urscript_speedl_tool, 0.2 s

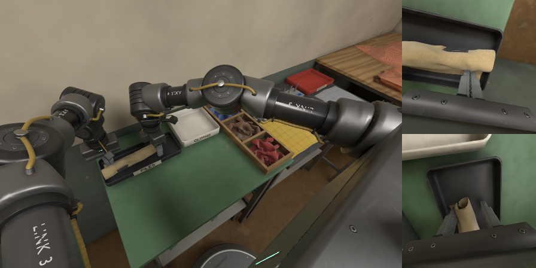R -156 594 456, 0 100 0, 60 0 -80, 50. L -320 598 385, 0 100 0, -86 0 -52, 2. Base. Camera 615, 3 74 67, 100 -5 0

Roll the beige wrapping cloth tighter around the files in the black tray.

speedl(in_tool([0.000, 0.000, 0.000, 0.00, 0.00, 0.00]), a=5) # right
rq_move(138) # right
speedl(in_tool([-0.001, 0.000, -0.015, 0.00, 0.00, 0.00]), a=5) # left
rq_move(248) # left
set_base([0.000, 0.000, 0.00])
